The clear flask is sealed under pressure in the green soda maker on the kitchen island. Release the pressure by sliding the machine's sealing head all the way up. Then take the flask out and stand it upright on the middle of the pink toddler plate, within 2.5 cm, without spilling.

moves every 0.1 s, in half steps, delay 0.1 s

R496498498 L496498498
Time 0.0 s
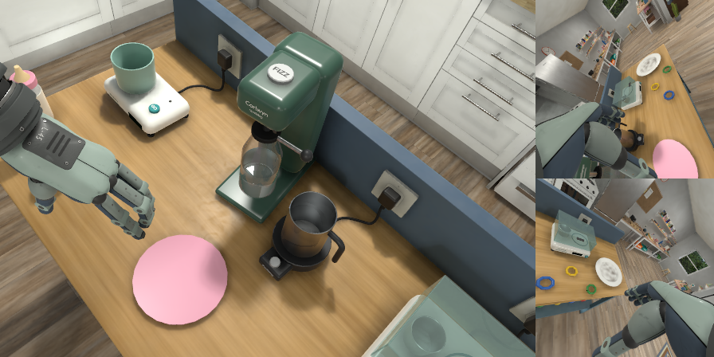C556 R491596207501600500598499481081t513490603i518589604m503590605r489590602e415552169 L467596302500600500402500520081t513510603i518411604m503411605r489410602e413544255

Lt500501500i500498500
Lt500507497i500492496m500495498r500498499
Lt500514493i500486492m500490494r500492496
Lt499517489i500481487m500482488r500488493
Lt500515488i500485489m500487490r500482488
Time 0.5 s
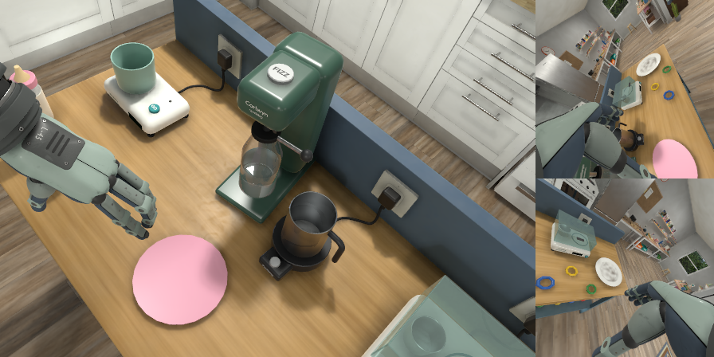C556 R491596207501600500598499481081t513490603i518589604m503590605r489590602e415552169 L467596302500600500402500520081t513522598i518399599m503401600r489403599e413544255

Lt499509492i500490491m500491493r500487490
Lt501504495m500494495
Lr500497496
Lr500498498
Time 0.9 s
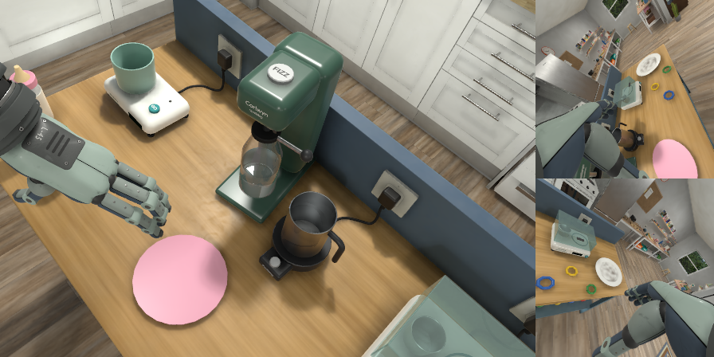C556 R491596207501600500598499481081t513490603i518589604m503590605r489590602e415552169 L467596302500600500402500520081t513531589i518390590m503390591r489390589e413544255

L500500500499498498500
L502504503498496497500
L506510510494492494500
L512516516492486491500
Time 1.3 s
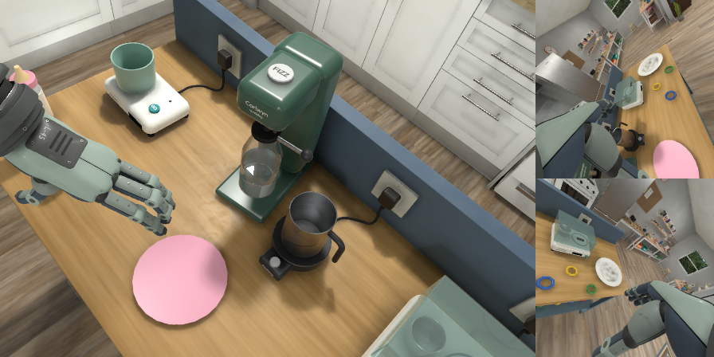C556 R491596207501600500598499481081t513490603i518589604m503590605r489590602e415552169 L468598303503600498401503516081t513531589i518390590m503389591r489389588e414544256

R497500499 L519520521490480487500
L525526527485476483500
L526528529484474481500
L526530529484472481500
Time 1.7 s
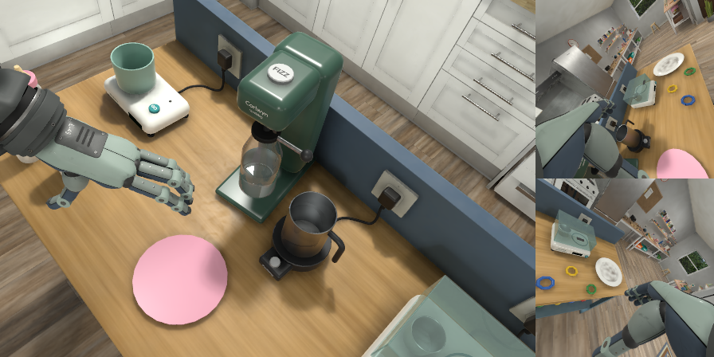C556 R491596207501600500598499481081t513490603i518589604m503590605r489590602e415552169 L475603309515598489401515498081t513531589i518390590m503389591r489389588e417544261

L526528529485472483500e529506525
L525528527485474483500e541510522
L526528524486474480500e537512524
L526528524486472480500
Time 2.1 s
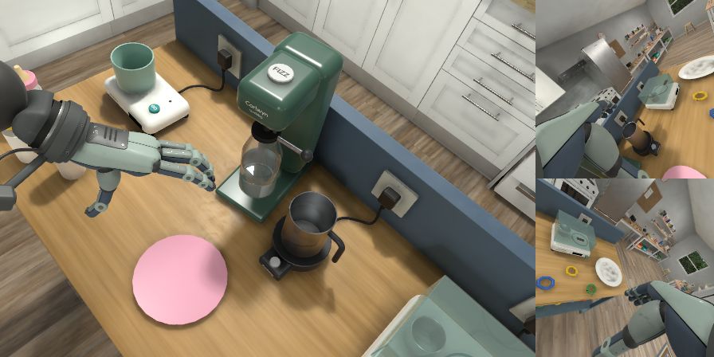C556 R491596207501600500598499481081t513490603i518589604m503590605r489590602e415552169 L482610315532593483407527475081t513531589i518390590m503389591r489389588e424546266

L526526524484472481500
L525526523484474481500e531514526
L527528522485474483500e546520519
L528528521485472483500e545522518
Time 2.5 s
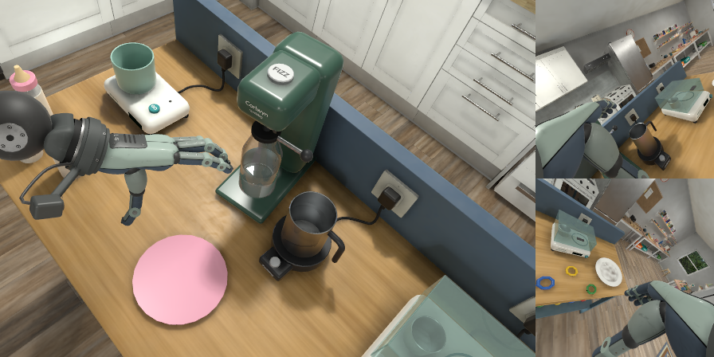C556 R490596207501600500598499481081t513490603i518589604m503590605r489590602e415552169 L489616321548585480419535453081t513531589i518389590m503389591r489389588e430549272

L527526519484472481500e536520518
L524526518484474481500
L524524518485474483500
L523524516485472483500
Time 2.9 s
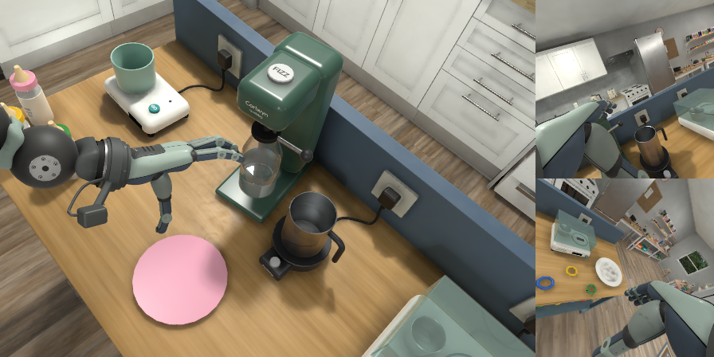C556 R491596207501600500598499481081t513490603i518589604m503590605r489590602e415552168 L496622325563575481435538434081t513531589i518389590m503389591r489389588e437553275

L525524515486472480500
L527524514486472480500
L527524514485472483500
L526524513485474483500e537524483
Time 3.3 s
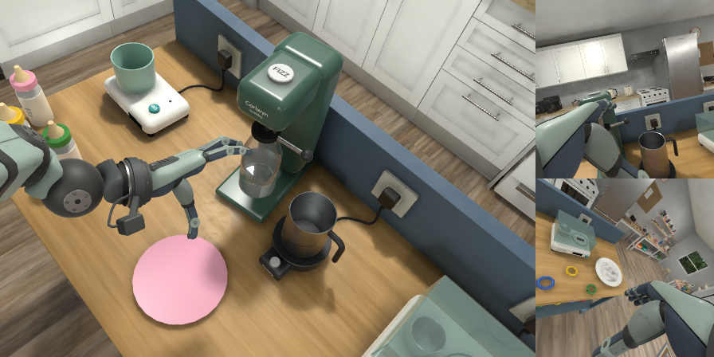C556 R491596207501600500598499481081t513490603i518589604m503590605r489590602e415552168 L503628329576564488457536417081t513531589i518389590m503389591r489389588e445558274

L525524511484474481500e530522480
L524524514484472481500e533524469
L523522512485472483500e533524465
L524520509485472483500e526522478
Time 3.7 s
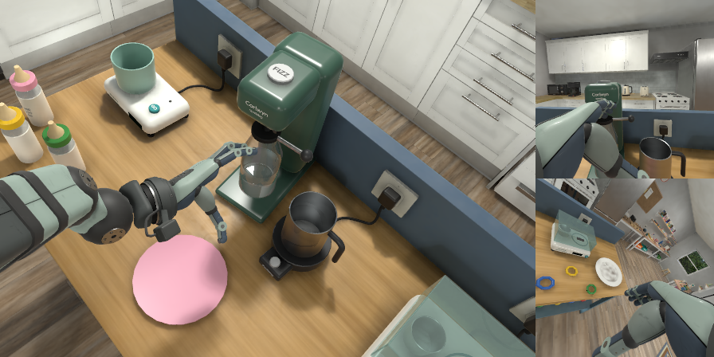C556 R491596207501600500598499481081t513490603i518589604m503590605r489590602e415552169 L510633333586552497479530407081t513531589i518389590m503389591r489389588e452563269

L527520510484472481500e523522496
L527518510486472480500e523526512
L527518510486472480500
L527518510484472481500
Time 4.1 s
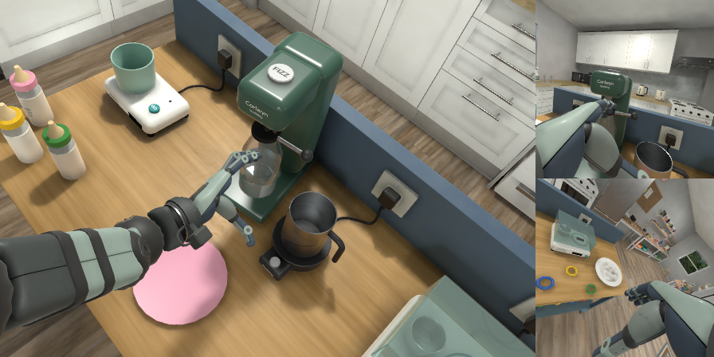C556 R491596207501600500598499481081t513490603i518589604m503590605r489590602e415552169 L517638335591539510502519402081t513531589i518389590m503389591r489389588e457568270

L528518509485472483500
L529516506487472482500
L528516504486472480500
L525518504484472481500
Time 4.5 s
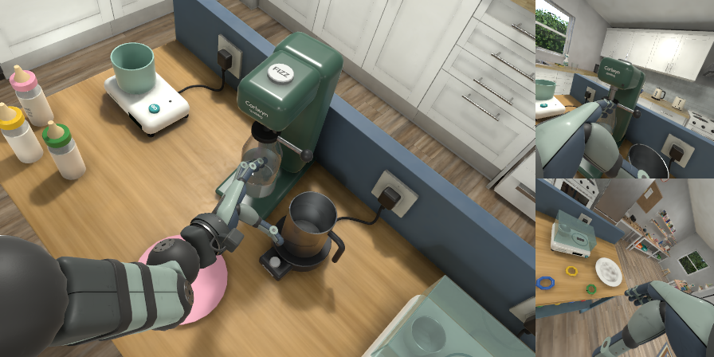C556 R491596207501600500598499481081t513490603i518589604m503590605r489590602e415552168 L524642337593528525525506403081t513531589i518389590m503389591r489389588e463576272

L523516503485474483500
L520512502489478485500
L514508501492484491500
L509504499496492493500
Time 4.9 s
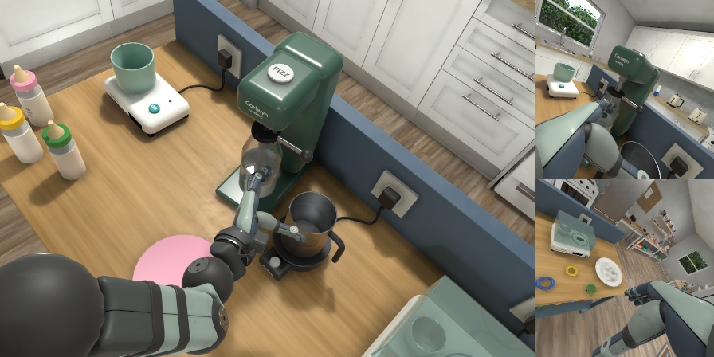C556 R491596207501600500598499481081t513490603i518589604m503590605r489590602e415552168 L529645338590522538540493409081t513531589i518389590m503389591r489389588e466582272

L502502499497496495500
hold
L497498499
hold
hold
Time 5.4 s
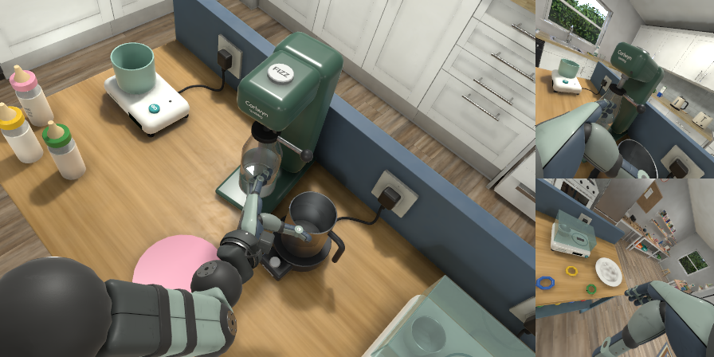C556 R491596207501600500598499481081t513490603i518589604m503590605r489590602e415552168 L530646339590520540542491410081t513531589i518389590m503389591r489389588e467583272

hold
L496496498
L495494496
hold
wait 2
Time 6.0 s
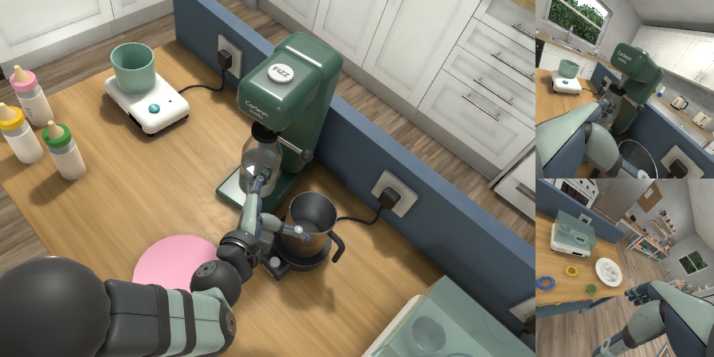C556 R491596207501600500598499481081t513490603i518589604m503590605r489590602e415552168 L529646338590521540542491410081t513531589i518389590m503389591r489389588e467583272

L501500506
L507502517
L513506530501498502500
L519510540
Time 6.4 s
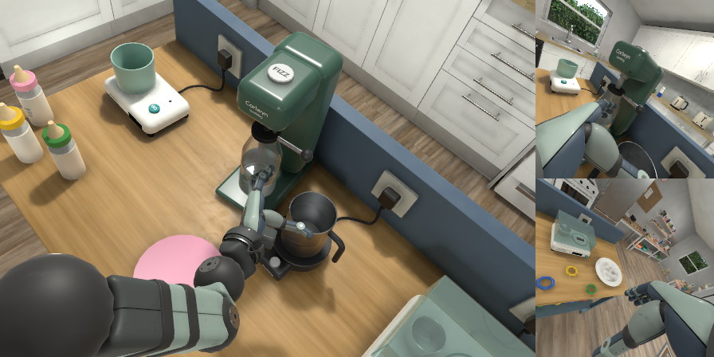C556 R491596207501600500598499481081t513490603i518589604m503590605r489590602e415552169 L531647342589521540542492410081t513531589i518389590m503389591r489389588e468585274

L523512544500498500500
L524508546
L522504542500498500500
L521500536
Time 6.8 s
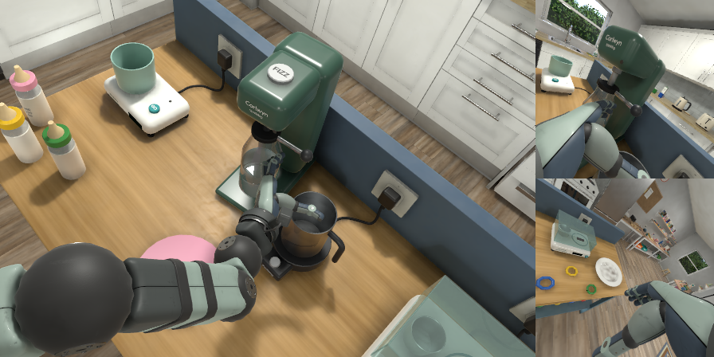C556 R491596207501600500598499481081t513490603i518589604m503590605r489590602e415552168 L537649353589521541544492411081t513531589i518389590m503389591r489389588e469592279

L519494528
L514490520
L506486510
L499482503
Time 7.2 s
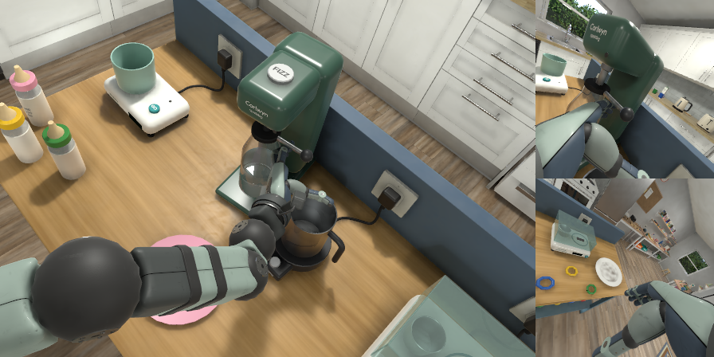C556 R491596207501600500598499481081t513490603i518589604m503590605r489590602e415552168 L541648358588521542544492411081t513531589i517390590m503389591r489389588e469595282

L496478498
L495476496i503500500
L495474496i504500499
L495470496
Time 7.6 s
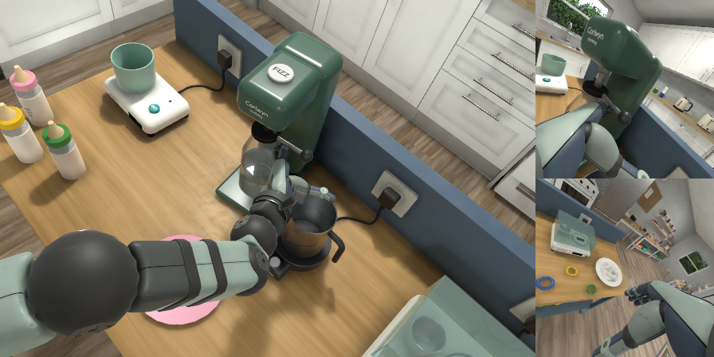C556 R491596207501600500598499481081t513490603i518589604m503590605r489590602e415552168 L541646358589521541544490411081t513531589i511391590m502389591r489389588e468592282

L494472494i508499499
L493476492i509498500
Li510498500
Li512498500
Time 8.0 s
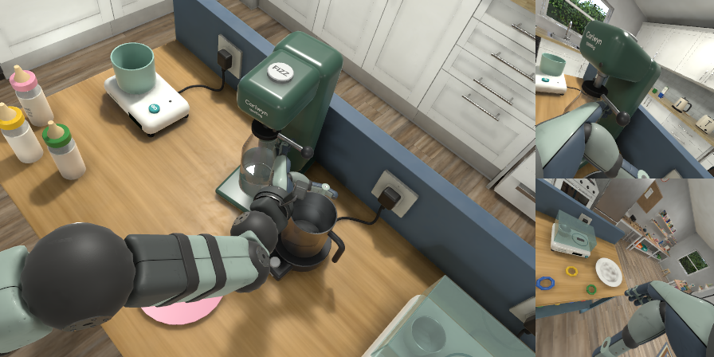C556 R491596207501600500598499481081t513490603i518589604m503590605r489590602e415551168 L541643358589520541544489411081t513531589i510391589m501389590r489389588e468590282

Li513498500
hold
L494488497i514498499
L494484497i514499499
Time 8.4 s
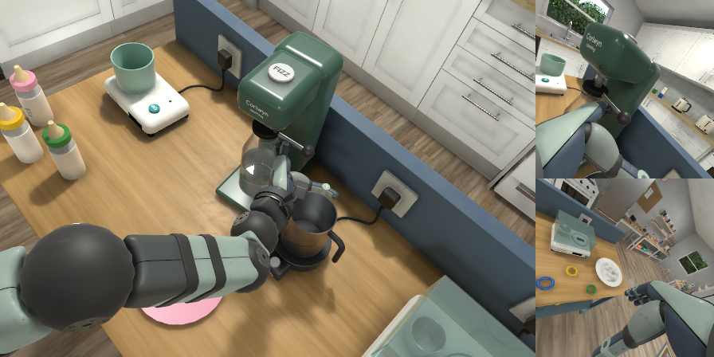C556 R491596207501600500598499481081t513490603i518589604m503590605r489590602e415551168 L541643358589520541544489411081t513531589i512390589m502389590r489389588e468590282

L493480495i515499499
L493476495
L494474494i515499499
L494472494i516499500
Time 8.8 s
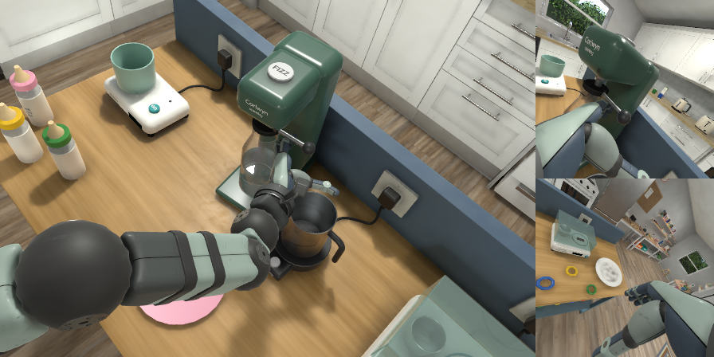C556 R491596207501600500598499481081t513490603i518589604m503590605r489590602e415551168 L541641358589520541544489411081t513531589i515390589m503389590r489389588e467588282

L493472495i516499500
L493476495i516500500
L493478495
hold
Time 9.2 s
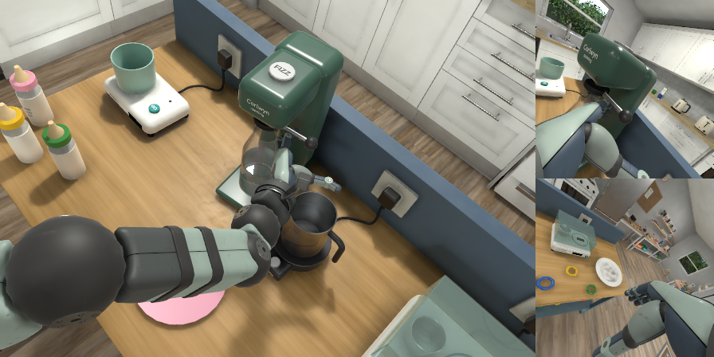C556 R491596208501600500598499481081t513490603i518589604m503590605r489590602e415551168 L541638358589520541544488411081t513531589i517390590m503389590r489389588e466586282

hold
hold
L493488492t499499502i508503502m500502502r500502502
L493492492t499496505i502506505m500505505r500505504
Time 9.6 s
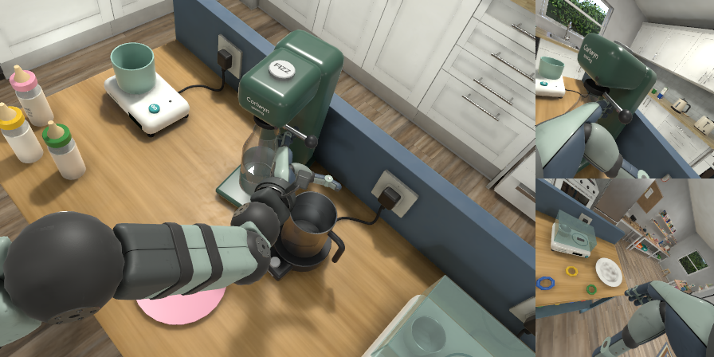C556 R491596207501600500598499481081t513490603i518589604m503590605r489590602e415551168 L541638358589520541543488411081t513531589i517390590m503389591r489389588e466586282

L493498492t500496504i501506504m500505504r500505504e512520488
L492504491t500496503i503505504m500505504r500505504
L488510484m501504503r500504503
L479516475t500498501i505503503
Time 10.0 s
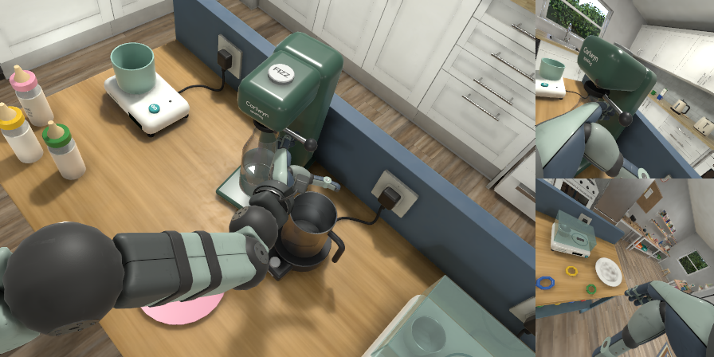C556 R491596207501600500598499481081t513490603i518589604m503590605r489590602e415551168 L540639357589519541544490411081t513526594i514396594m503395596r489395593e467587281

L466520462502502508500t500498501
L457520454500502507500t500499501
L446518460500504507500t500497502i500504502m500503501
L436516475500506507500t500501499i501500500m500501500
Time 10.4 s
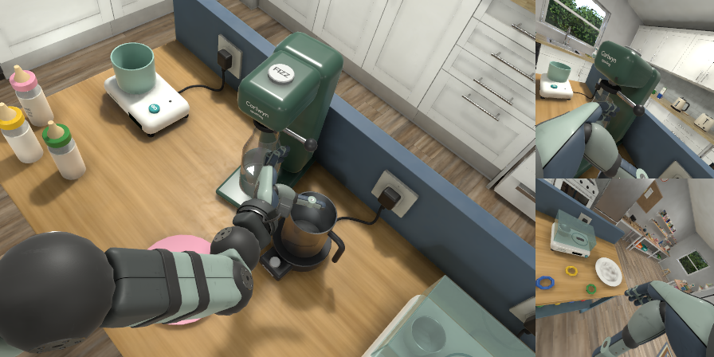C556 R491596207501600500598499481081t513490603i518589604m503590605r489590602e415552168 L532643348589523539542493409081t513524595i517398596m504397597r489397594e465582277

L428520496499508510500t500501500i500501500
L424522512498510513500t500500501i500498499m500499500
L427524529498512513500t500499501e483484526
L434526541498512513500
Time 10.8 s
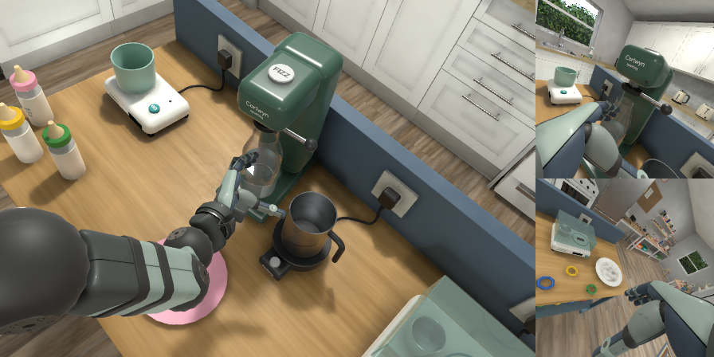C556 R491596207501600500598499481081t513490603i518589604m503590605r489590602e415552169 L516648350590531532535496406081t513524596i518398596m504397597r489397594e461577281

L448532554500510512500
L464536561500510512500
L481540559500512512500
L499538554500510512500
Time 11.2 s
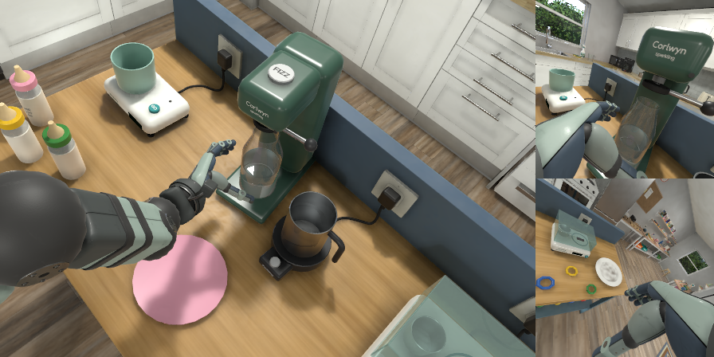C556 R491596207501600500598499481081t513490603i518589604m503590605r489590602e415552168 L508657363589539525527499404081t513524596i518397596m504397597r489397594e460580291

L514534548499508510500
L524530541500508507500e513548522
L530522536500506504500e513546518
L529516530500502504500
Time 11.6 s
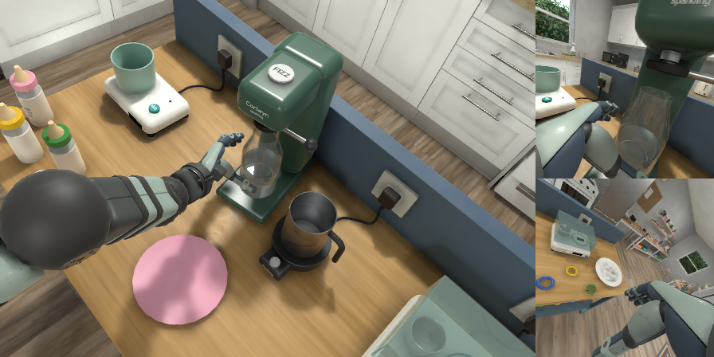C556 R491596207501600500598499481081t513490603i518589604m503590605r489590602e415552168 L514664373588544519522500402081t513524596i518397596m504397597r489397594e462590296

L521510520
L512504512
L504498502500500500500
hold
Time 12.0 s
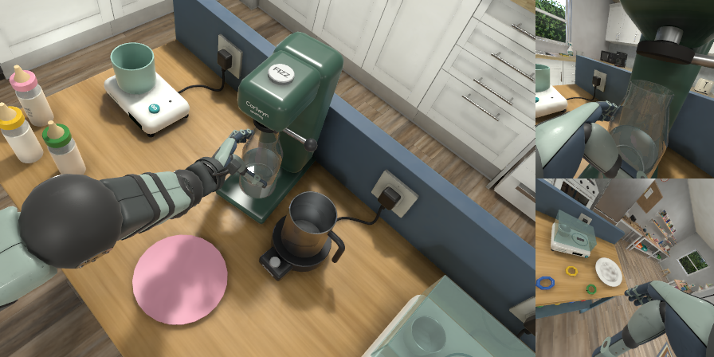C556 R491596207501600500598499481081t513490603i518589604m503590605r489590602e415552168 L517666376587546519521501402081t513524596i518397596m504397597r489397594e462594298

L496496498
hold
L497500499t500498501i500502501m500502501r500501501
L503508501t500495503i500505503m500505503r500505503
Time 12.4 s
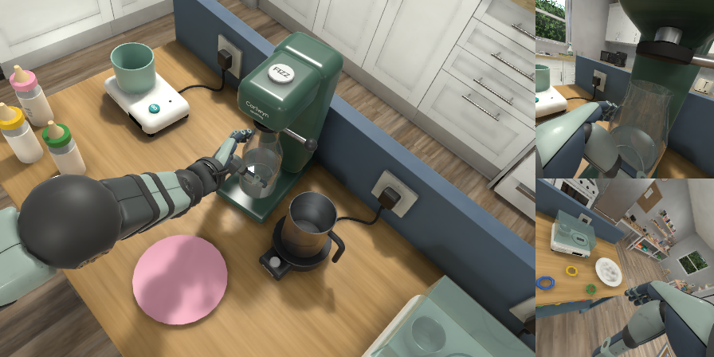C556 R491596207501600500598499481081t513490603i518589604m503590605r489590602e415552168 L517666376587546519521501402081t513524596i518398596m504398598r489397594e462594298

L505516501i500505503m500505503r500505503
L504516500i500504503m500505503r500505503
L503510498i500503502m500505503r500504503
L501504497t500503498i500504503m500504503r500504503
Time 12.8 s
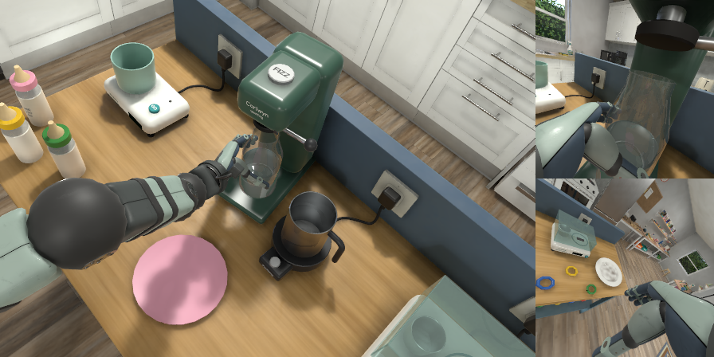C556 R491596207501600500598499481081t513490603i518589604m503590605r489590602e415552168 L519670377587546519521500402081t513519599i517403599m504404601r489403598e463597299

Lt500504497i500504503m500504503r500504503
Li500505503m500505503r500505503
Li500507503m500506502r500505503
Li500507503m500506501r500506502
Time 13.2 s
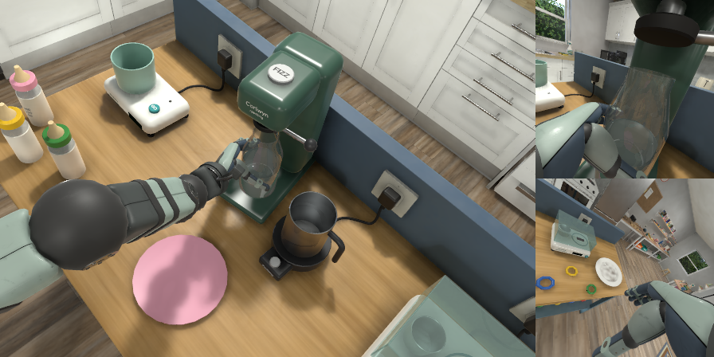C556 R491596207501600500598499481081t513490603i518589604m503590605r489590602e415552168 L519670377587546519521500402081t513523596i517409603m504410605r490408601e463597299

Lm500505500r500506501
Lm500505500r500505500
Li500498499m500505500r500504500
Lm500506500r500504500
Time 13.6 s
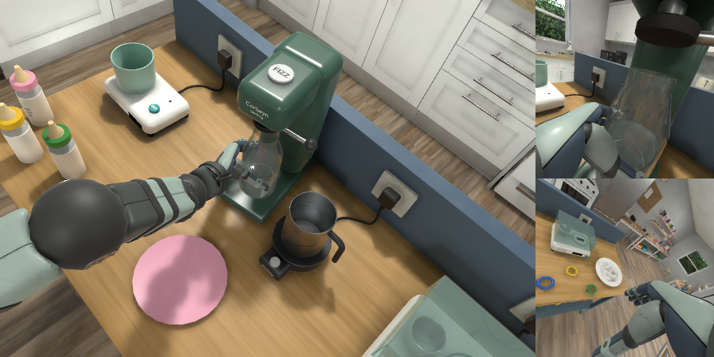C556 R491596207501600500598499481081t513490603i518589604m503590605r489590602e415552168 L519670377587546519521500402081t513523596i517412604m504416605r490415602e463597299

Lm500505500r500505500
Lm500505500r500505500
Lm500505500r500505500
Lt500502499m500501500r500505500
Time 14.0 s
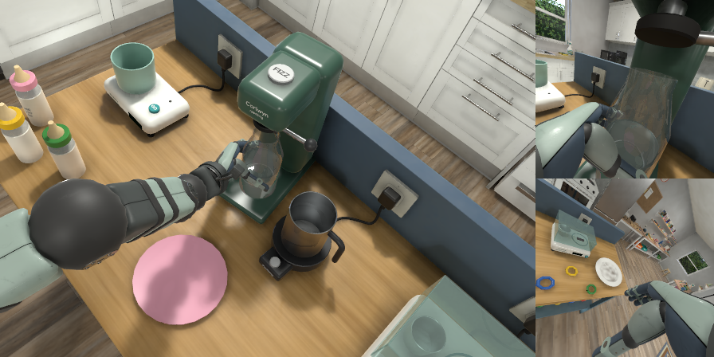C556 R491596207501600500598499481081t513490603i518589604m503590605r489590602e415552168 L519670377587546519521500402081t513524595i517412604m504421605r490421602e463597299

Lt500492504i500507502m500503500r500501500
Lt501481508i500513503m500506500
Lt502472510i500517503m500509499
Lm500509499
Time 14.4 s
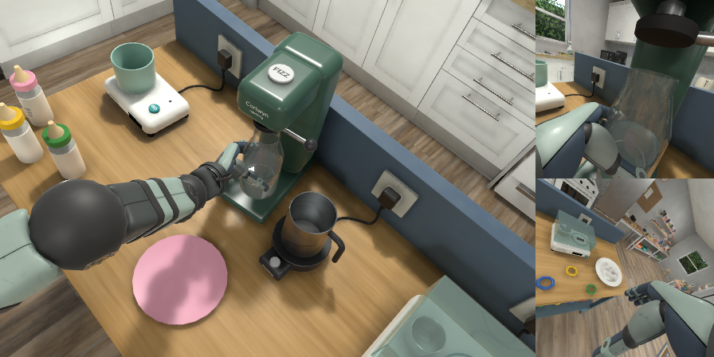C556 R491596207501600500598499481081t513490603i518589604m503590605r489590602e415552168 L519670377587545519521500402081t512520597i518415606m504422605r490421602e463597299

Lt502477508m500510499
Li499516503r500501500
hold
Li499515502m499510499
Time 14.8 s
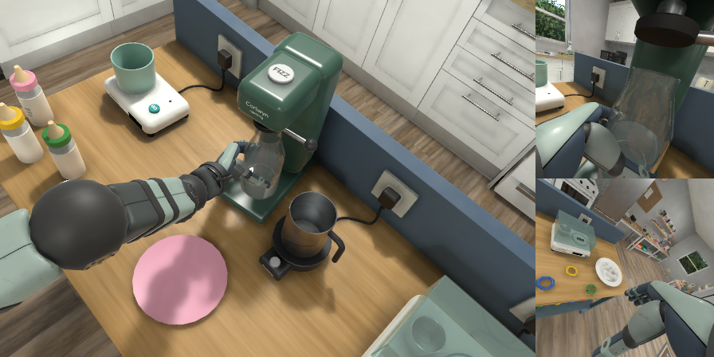C556 R491596207501600500598499481081t513490603i518589604m503590605r489590602e415552168 L519670377587545519521501402079t514512602i518417606m504423605r490422602e463598299

hold
Lt498486502i500517502m500511499
hold
Lt497486502i500516502e485496522
